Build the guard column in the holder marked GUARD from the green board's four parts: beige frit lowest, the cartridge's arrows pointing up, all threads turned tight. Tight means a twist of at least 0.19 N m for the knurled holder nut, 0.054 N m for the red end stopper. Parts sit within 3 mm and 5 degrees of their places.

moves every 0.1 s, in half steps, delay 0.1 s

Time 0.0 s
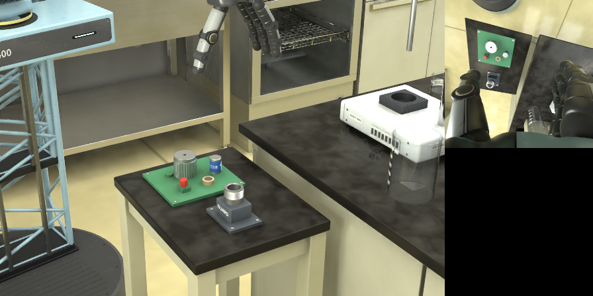C527 R506625615500600500577500564152t500408676i530590678m500590678r470590678e415486634

hold
Ri500503499r500503499
Ri500513494r500513494
Ri500520490r500520490
Ri500528483r500528483
Ri500521485r500521485
Ri500511491r500511491
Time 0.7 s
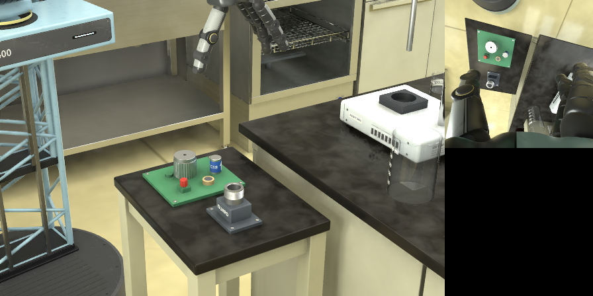C527 R506624615500600500577500564152t500407676i530616665m500590678r470616665e415486634

Ri500505496r500505496
Ri500509492r500509492
Ri500507494r500507494
R498502496t500504500m500497500
R495506491t500507500m500493500
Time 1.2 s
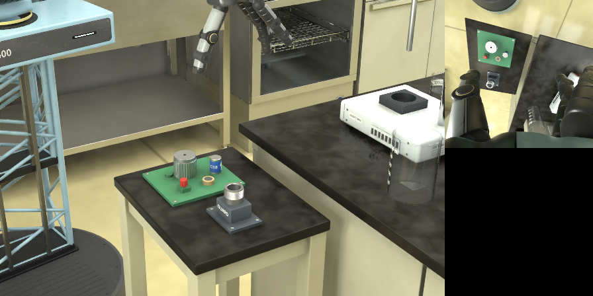C527 R506624615500600500577500564152t500408676i530624658m500590678r470624658e415486634

R491512485500502500500t500510500m500490500
R488514483500508500500t500510499m500490499
R486518477500512500500t500510499m500490499
R485522472500514500500t500508500m500490500
R483526470500514500500t500506500m500490500
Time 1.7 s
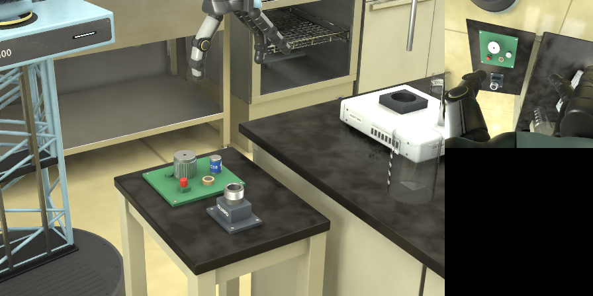C527 R503628610500600500581500559129t500422676i530625657m500574678r470625657e415487632

R479530468500514500500t500506500m500489500
R477536468500514500500t500507500m500489500
R479538468500514500500t500508500m500489500
R483540468498516500500t500508499m500489500
R483542470498516500500t500508500m500488500
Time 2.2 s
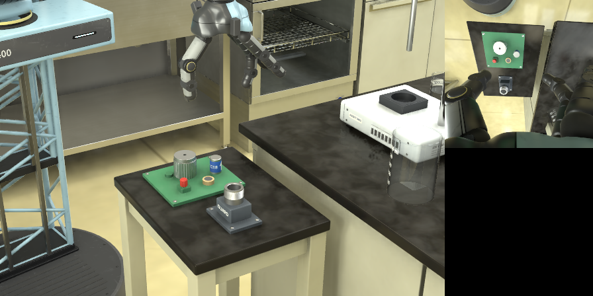C527 R498637602500600500588500548103t500431676i530625657m500558678r470625657e417489628

R483544472500514500500t500508499m500488497
R484546474500514500500t500509500m500488492
R486548479500514500500t500510500m500489488
R488548481498514500500t500510500m500490485
R488550483498514500500t500509500m500490490
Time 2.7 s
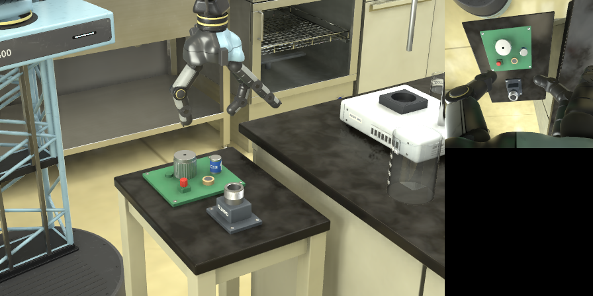C527 R494650595500600500594500535072t500443676i530625657m500538668r470625657e422494622

R491552487498516500500t500510495m500491495
R493552489500516500500t500511490m500497499
R495548491500514500500t500511485m500497499
R497544494500514498500t500510486
R498540498498514498500t500510491
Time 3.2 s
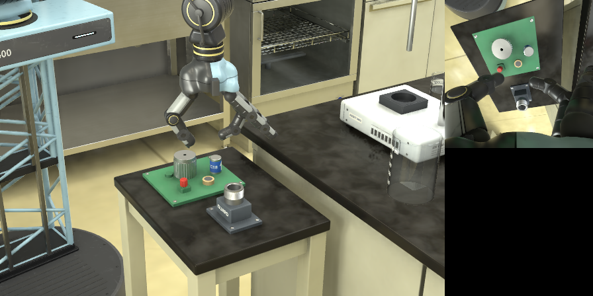C527 R492663592500600500598500522045t500461664i530625657m500529660r470625657e429500617

R498534500498514500500t500506498
R500528500500514500500t500500505i500498501m500491497r500498501
R500522498500510500500t500494503i500500499m500499500r500500499
R498518500t500498499i500501499m500501501r500501499
R500510502t500502497
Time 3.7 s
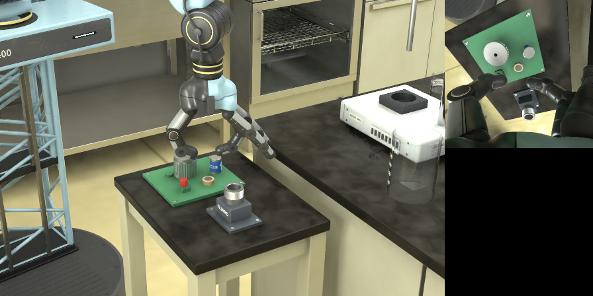C527 R492671591500600500599500510037t500464661i530623658m500525659r470623658e434505616

R500504500
hold
Rt500503499
Rt500503499
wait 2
R500510500t500501500
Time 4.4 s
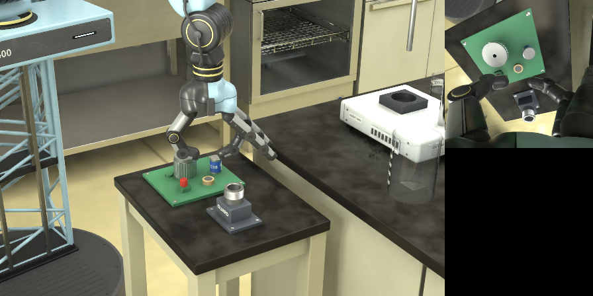C527 R492672591500600500599500511035t500469658i530625657m500528660r470625657e435506615

R500526498
R500542498
R500552500
R500550500
R500540502
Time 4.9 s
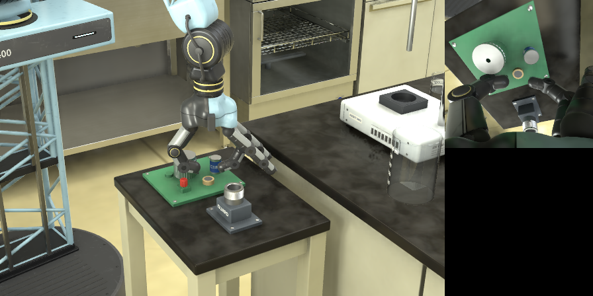C527 R492682591500600500599500510035t500469658i530625657m500528660r470625657e440511613

R498522502
R498508500
hold
hold
hold
Rt500504500m500496500
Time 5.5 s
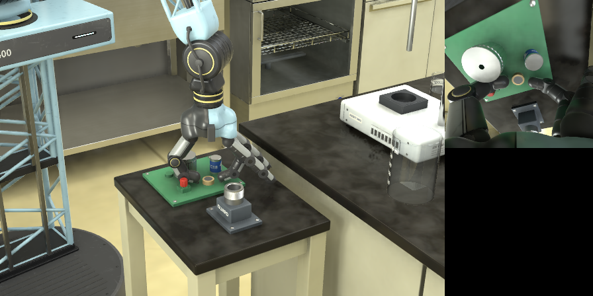C527 R492686591500600500599500511035t500469658i530625657m500528660r470625657e443514611

Rt500505500m500495500
Rm500495500
Rt500504500m500495500
Rm500495500
Rt500503500m500495500
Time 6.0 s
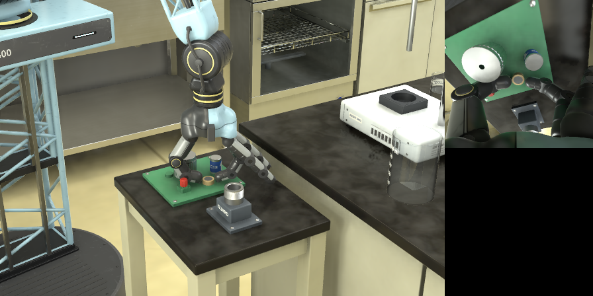C527 R492686591500600500599500511024t500474658i530625657m500521660r470625657e443514611

Rt500504500m500495500
Rt500504500m500498500
Rt500500499i500499501m500498499r500499501
R500500500t500501498i500495504m500495497r500495504
R500492500i500493506r500493506
R500478500t500503499i500493506m500494498r500493506
R500458500500494500500t500504499i500492506r500492506
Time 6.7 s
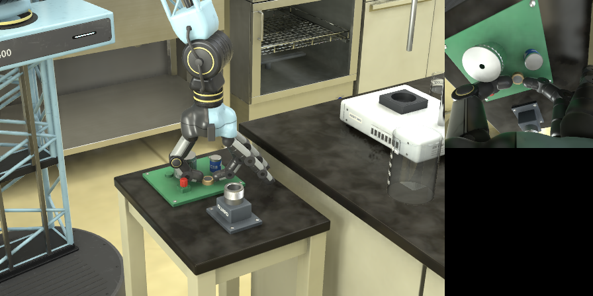C527 R492685591500600500599500511017t500476658i530621660m500517659r470621660e443514612

R500438500500484500500i500492506m500495498r500492506
R503424492500466500500t500505498i500492506m500493497r500492506
R509416475500446500500t500505498i500492505r500492505
R519428452502430500500i500492505r500492505
R527454428502420500500
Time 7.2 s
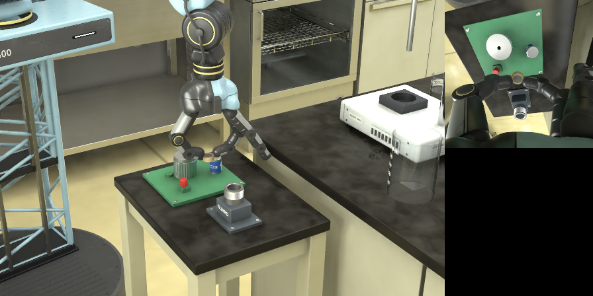C527 R493669589501600499594500534017t500476658i530609669m500517660r470609669e431505613

R533476413502416500500i500493504r500493504
R535486409502416500500
R533494415500418500500
R528508424500418498500
R522520442500420498500i500498501r500498501
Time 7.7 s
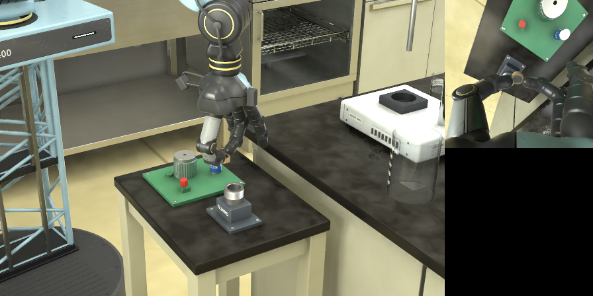C527 R501661568500600500544500590017t500477658i530600674m500517660r470600674e422512595

R511528467500426498500
R503526488498442500500
R500514498498470500500
hold
R500500502
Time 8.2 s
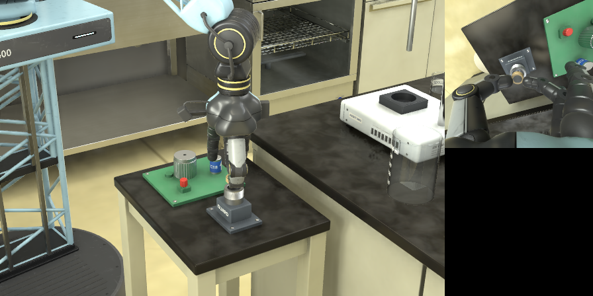C527 R504666560500600500489500599017t500477658i530599675m500517660r470599675e419523583

hold
hold
hold
R504506500
R506512503
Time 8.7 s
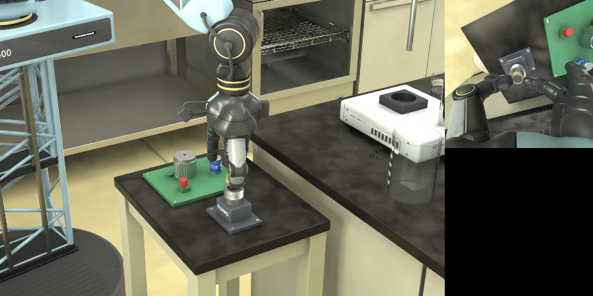C527 R504666560500600500489500599017t500477658i530599675m500517660r470599675e419523584

R504512502
R500508500
R498504500
hold
R500500500
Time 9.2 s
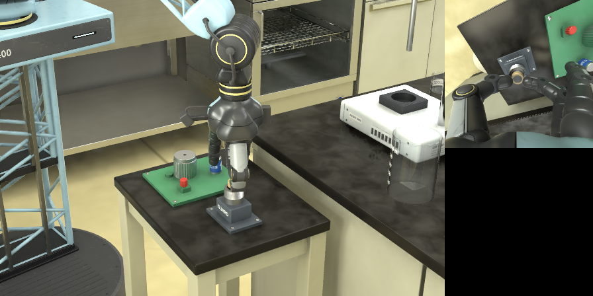C527 R505669560500600500489500599017t500477658i530599675m500517660r470599675e421524583

hold
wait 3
R500502500
R500506500
R498508500
R498508500
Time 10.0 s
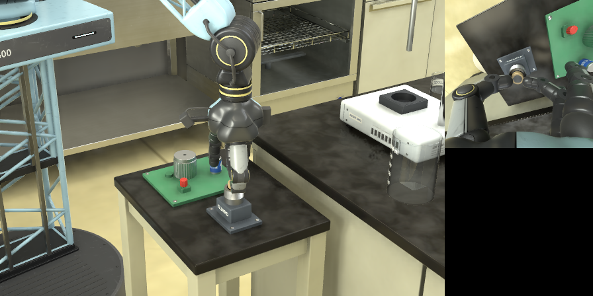C527 R505670560500600500489500599017t500477658i530599675m500517660r470599675e421525583

R500508500
R500506500
hold
R500500500
hold
hold
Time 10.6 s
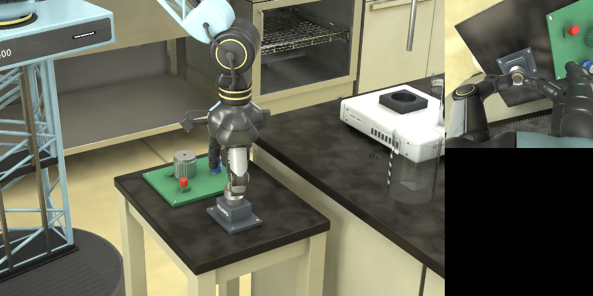C527 R505671560500600500489500599017t500477658i530599675m500517660r470599675e421525582

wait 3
R500500500500496500500t500504498i500499500m500494498r500499500
R500500500500494500500t500502499m500498499
R500500500500494500500t500499500i500501500m500501500r500501500
R498496502500496500500i500501500r500501500
R497482506500496500500t500498500m500501500
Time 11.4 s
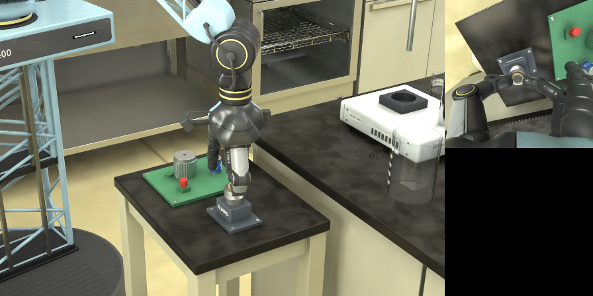C527 R505671560500600500486500599017t500477658i530599675m500517660r470599675e421526582

R496468516500496500500t500497500i500508495m500505500r500508495
R491466545500496500500t500494500i500514491m500508500r500514491
R484474575500496500500t500493500i500520487m500509500r500519487
R480488595500494500500t500496500i500516489m500507500r500516489
R480498602500494500500i500511491r500512491
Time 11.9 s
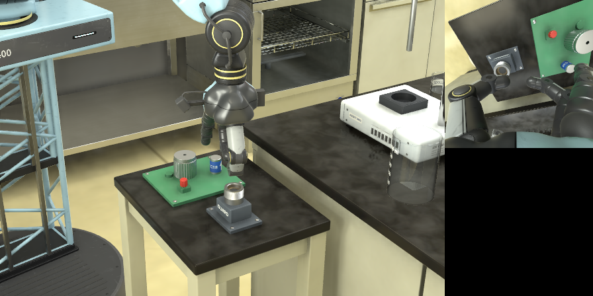C527 R503664572500600500482500598032t500471658i530616665m500526660r470614665e419518587

R477504606502494500500i500506495r500507494
R477504606502496500500i500504496
R478510596502496500500r500504497
R484520581502494500500
R491528551r500503497
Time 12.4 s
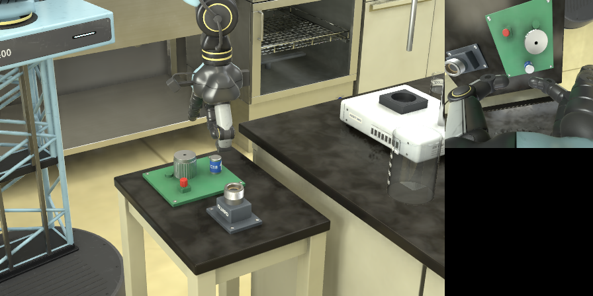C527 R497666598501600500477500597035t500470658i530621660m500528660r470623659e422509599

R495530526500496500500i500503497
R497522508
hold
Ri500503497
hold
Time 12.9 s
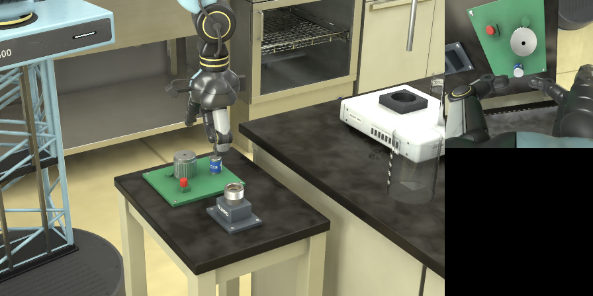C527 R496672603501600500475500597035t500470658i530619662m500528660r470624657e426510601

R500502502i500503497
R500512502i500503497
R500526502i500503497
R500540500i500503497
R500546500i500504496
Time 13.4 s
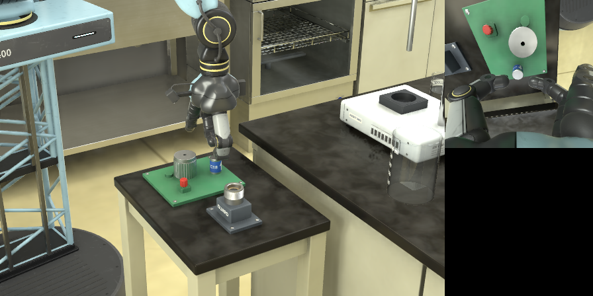C527 R496675604501600500475500597035t500470658i530616664m500528660r470624657e428511600

R500538500
R500526500500500500500i500506495
R500512498
R498504500
Ri500505496
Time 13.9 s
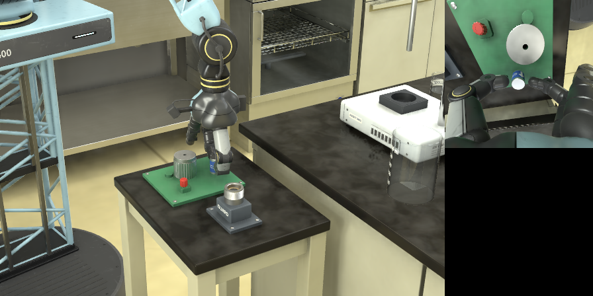C527 R496683604501600500475500597035t500470658i530617663m500528660r470624657e433517598

Ri500505496
Rt500502500i500506494m500498500
Rt500505500m500494500
Rt500509500m500491500
Rt500511500m500489500
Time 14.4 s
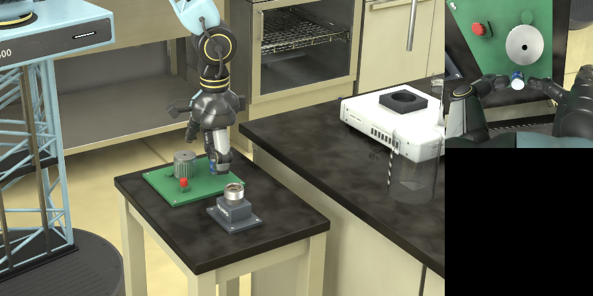C527 R496683604501600500475500597029t500472658i530620661m500525660r470624657e433517599

Rt500510500m500494500
Rt500497499m500498498
Rt500497498i500503497m500495496r500497503
Rt500499497i500499501m500491495r500493506
R500498500i500495504m500493497r500493506
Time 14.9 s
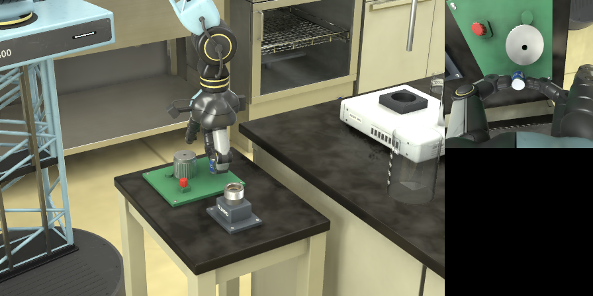C527 R496683604501600500475500597022t500475658i530618662m500520660r470623658e433517599

R500486500t500505498i500494505m500494498r500492506
R500470500i500493505r500492506
R500448500r500492506
R500430496i500497502m500494498r500492505
R504418484r500492505
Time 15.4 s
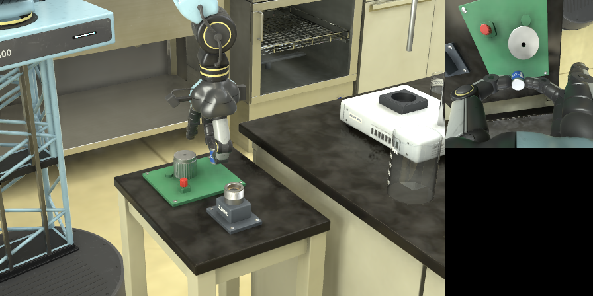C527 R496675604501600500475500597020t500475657i530607671m500519660r470611668e429513600

R508416465i500501499r500492505
R514438437r500492504
R517466413
R520486398
R521492396m500493497r500495502
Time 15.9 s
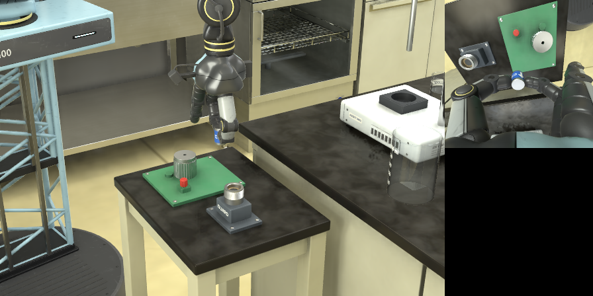C527 R499659589501600500475500597020t500476657i530603673m500519660r470599674e418507598

R520492398
R520496401
R517510415
R513524433
R508532463
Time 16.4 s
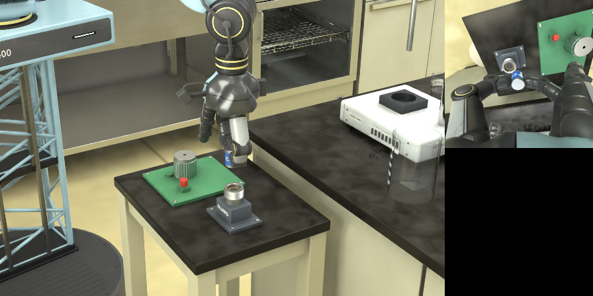C527 R504659564500600501475499597020t500476657i530603673m500519660r470595676e416517586

R504530484
R500518498
hold
hold
hold
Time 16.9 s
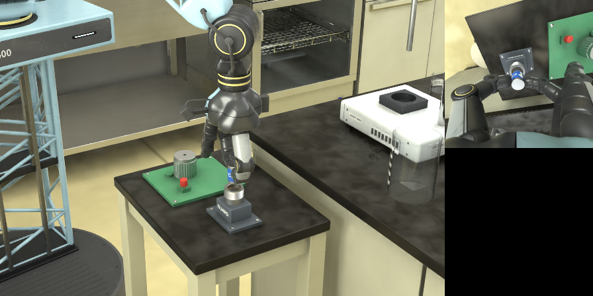C527 R505664560501600500475500597020t500476657i530603674m500519660r470595676e418522583

hold
hold
R500502498504500500500
R500506496506500503500
R498510496506500503500
R500510500
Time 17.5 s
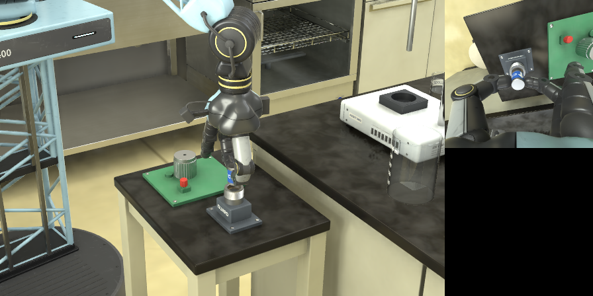C527 R505665560499600503475497597020t500476657i530603674m500519660r470595676e418524582

R500508500
R500510500
R500510500
R498510500
R498508500
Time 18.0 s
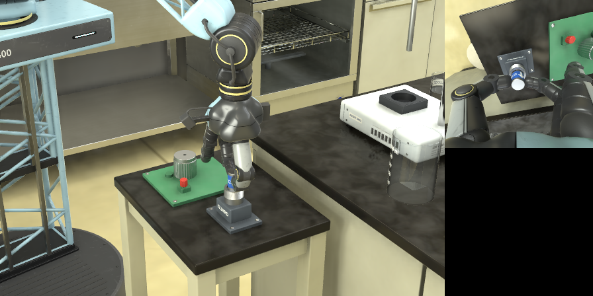C527 R505668560499600503475497597020t500476657i530603674m500519660r470595676e418526580

R500508500
hold
R500502500
hold
hold
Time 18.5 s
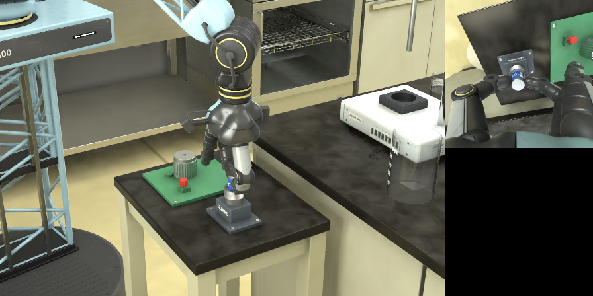C527 R505669560499600503475497597020t500476657i530603674m500519660r470595676e419527580

Rt500503499
Rt500496507m500502506r500504498
Rt500475519i500514491m500526518r500514493
Rt500449521i500521485m500555520r500517491
Rt500444513i500518486m500564511r500520487
Rt500454501i500508494m500545500r500516489
Rt500477497i500506495r500513490
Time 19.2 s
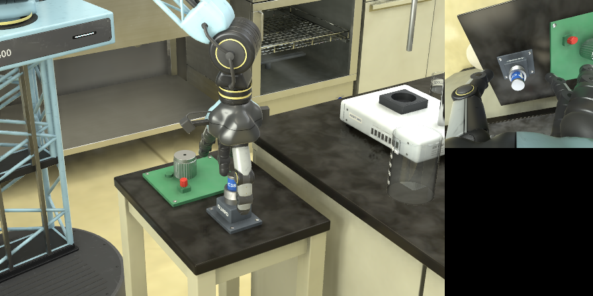C527 R504670560499600503475497597129t500425680i530620661m500578681r470615665e419527580

Rt500489497m500507498
Rt500495498
R500496500t500498499m500499500
R500482500t500503499m500494500
R500466502500496500500t500507499m500491499
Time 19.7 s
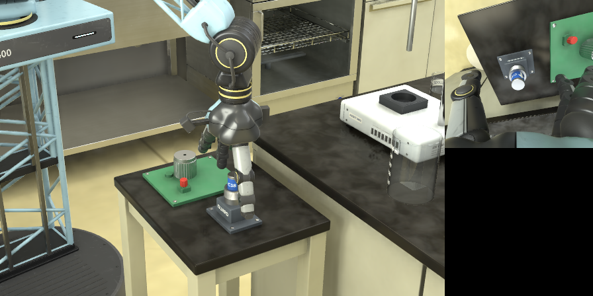C527 R505669560499600503475497597152t500409677i530625657m500588679r470625657e419527580

R495448508500490498500t500510499m500490499
R488438517498486498500t500510499m500490499
R474442542498484500500t500509500m500490500
R461458564500482500500t500508500m500490500
R454478578500482500500t500507500m500490500
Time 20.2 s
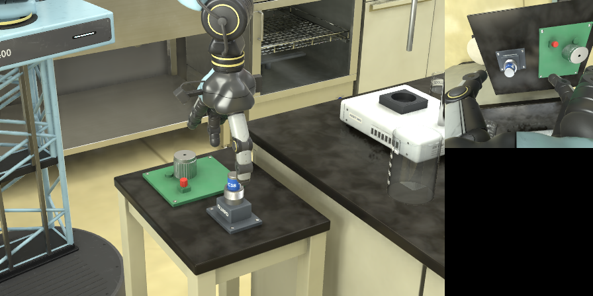C527 R501656566500600502464498593126t500423676i530625657m500572678r470625657e413517585

R450494581500482500500t500507500m500489500
R449502585500482500500t500507499m500489500
R449506583500482500500t500508499m500489500e477468526
R450510581500484500500t500508499m500489500
R452518578502484500500t500508500m500488500
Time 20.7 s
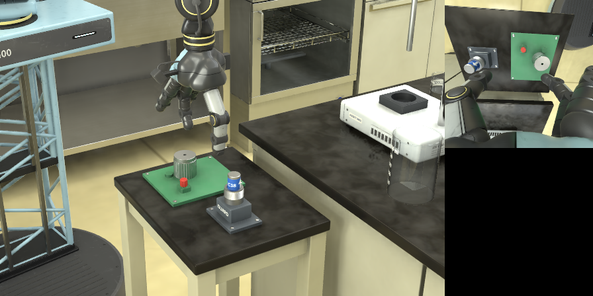C527 R487655588501600500449500586099t500434676i530625657m500556678r470625657e406505594

R461532564502482502500t500509500m500488500
R471542547500482502500t500510500m500495500
R483542526500486500500t500510500m500495500
R493532511500490500500t500509500
R498518502500494500500t500509500
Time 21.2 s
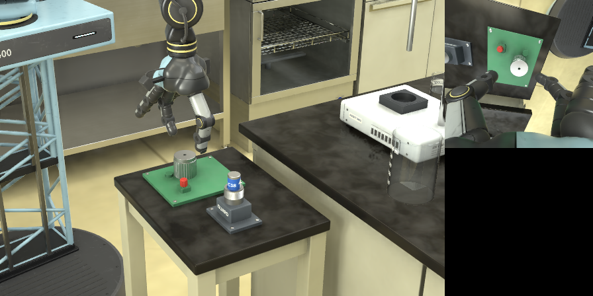C527 R479664601501600500437500578074t500446676i530625657m500544678r470625657e407503597

Rt500501500
Rt500503500i500499501m500493499r500499501
Rt500501500i500499500m500499500r500500499
Rt500505500
R500502500t500505500i500501499r500501499
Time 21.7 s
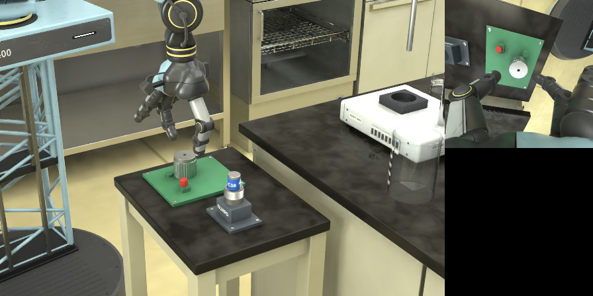C527 R479665601500600500436500577065t500451676i530622659m500539678r470623659e409505596

R500514500t500503500i500503497m500496500r500502498
R500526500t500501500i500505496m500501500r500504496
R500538500t500502500i500505496r500504496
R500544500r500503497
R500538500i500501499
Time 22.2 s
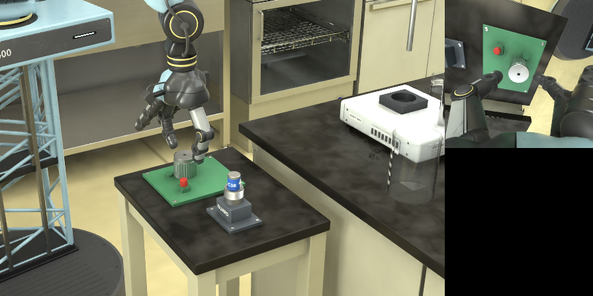C527 R479672601500600500436500577062t500455676i530624658m500541678r470621661e412507595

R500526500i500501499
R498512500r500503497
hold
Rr500503497
R500500500r500503497
Rt500502500m500499500r500506494
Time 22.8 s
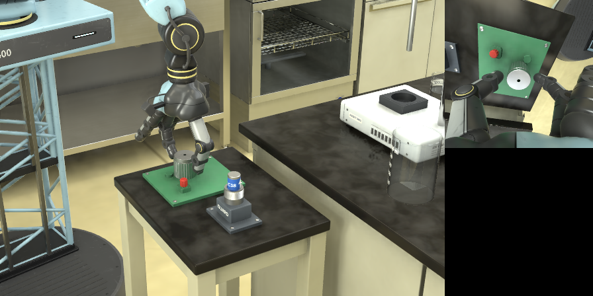C527 R479677601500600500436500577062t500456676i530623658m500541678r470618663e416511593

Rt500505500m500495500
Rt500508500m500492500
Rt500511500m500489500
Rt500502500i500501499m500497500r500506495
Rt500506499i500499501m500492499r500504497
Rt500509497i500495504m500486496r500499501
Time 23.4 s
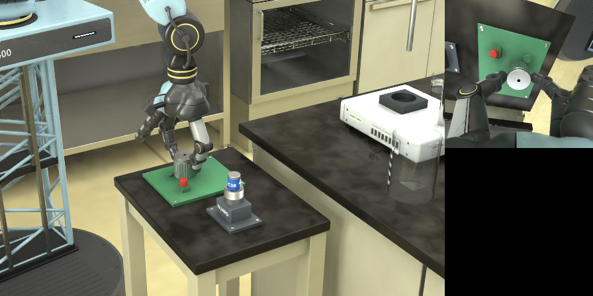C527 R479677601500600500436500577045t500464676i530623659m500533678r470620662e416511593

Rt500511497i500492507m500483495r500493506
R500498500t500512497i500491507m500483495r500491507
R500486500i500492506r500491507
R500468500i500492506r500493505
R500446498i500493505r500494504
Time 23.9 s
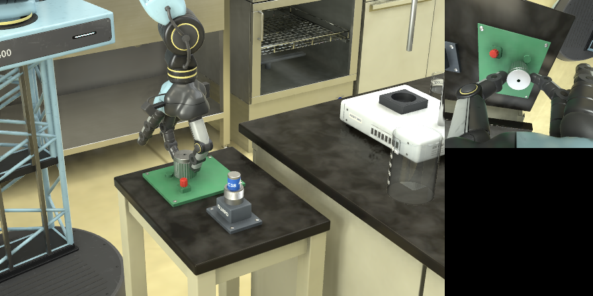C527 R479676601500600500436500577042t500466675i530613667m500531677r470613666e416510593

R503430494
R514420477500496500500i500499501r500497502
R526420458502492500500r500496502
R538434438502490500500
R546450424500486500500
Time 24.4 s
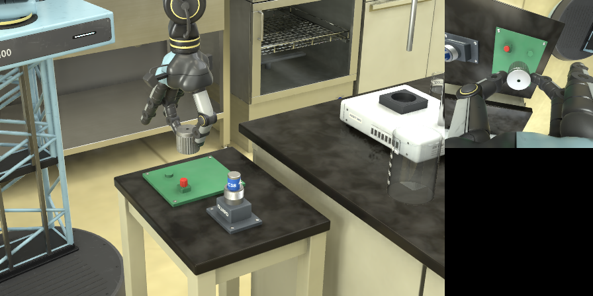C527 R482658596501600500434500575042t500466675i530607671m500531677r470606671e404503596

R550464419500484500500r500496502
R553472415500484500500
R551476413500484500500r500495502
R553480415500484500500
R550496419498486498500r500496502
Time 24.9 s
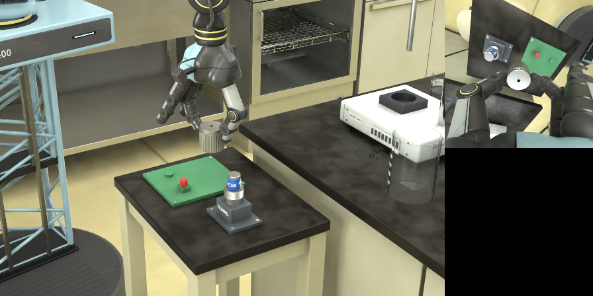C527 R495648574500600501424499565042t500466675i530606671m500531677r470600674e403511586

R544516426498486498500r500496502
R527542454498484500500
R512560483498484500500
R502554500498488498500
R500536502498492498500
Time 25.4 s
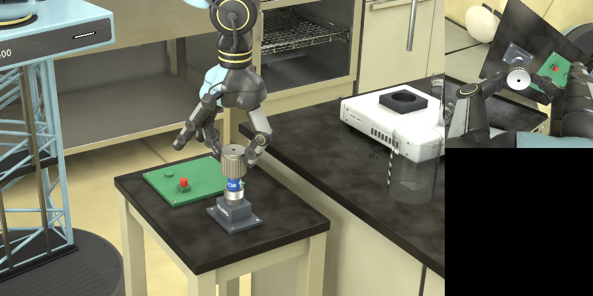C527 R505655559499600501415499553042t500466675i530606671m500531677r470595676e409525577

R498516502
R500504502500498500500
hold
hold
hold
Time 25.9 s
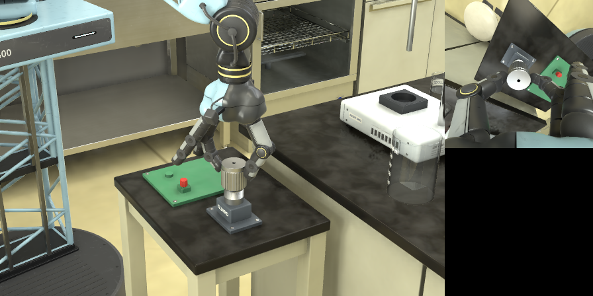C527 R504660559500600501413499550042t500466675i530606671m500531677r470595677e410527575

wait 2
R500500500
R500504500
R500506500
R500504500
R500504500
